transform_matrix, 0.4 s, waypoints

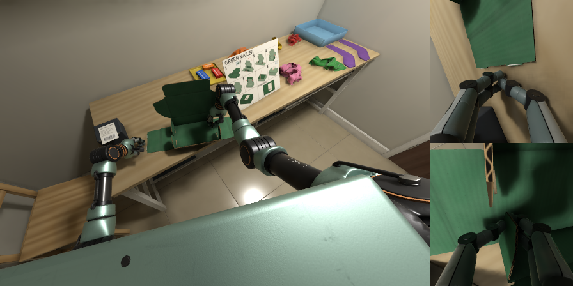R 633 -136 19, 8 20 -98, 3 98 20, 0, tips 0 0 141, 12 15 148, -12 11 147. L 592 273 13, 63 -21 -75, -71 24 -66, 0, tips 0 2 143, 12 -4 146, -12 -4 146. Base. Camera 112 -15 671, 51 -12 -85, -23 -97 0
right matrix: -0.997 0.027 0.078 0.633 0.041 0.980 0.195 -0.136 -0.072 0.198 -0.978 0.019; gripper: 0.000; thumb: 0.000 0.000 0.141; index: 0.012 0.015 0.148; middle: -0.012 0.011 0.147
left matrix: -0.321 -0.709 0.628 0.592 -0.947 0.242 -0.211 0.273 -0.002 -0.662 -0.749 0.013; gripper: 0.000; thumb: 0.000 0.002 0.143; index: 0.012 -0.004 0.146; middle: -0.012 -0.004 0.146
base: 0.000 0.000 0.000

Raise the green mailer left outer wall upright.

right matrix: -0.998 0.028 0.054 0.629 0.037 0.983 0.180 -0.136 -0.048 0.182 -0.982 -0.005; thumb: 0.000 0.016 0.132; index: 0.012 -0.010 0.137; middle: -0.012 -0.011 0.137
left matrix: -0.310 -0.718 0.623 0.611 -0.946 0.298 -0.128 0.266 -0.093 -0.629 -0.772 0.009; thumb: 0.000 0.003 0.143; index: 0.012 -0.002 0.145; middle: -0.012 -0.002 0.145
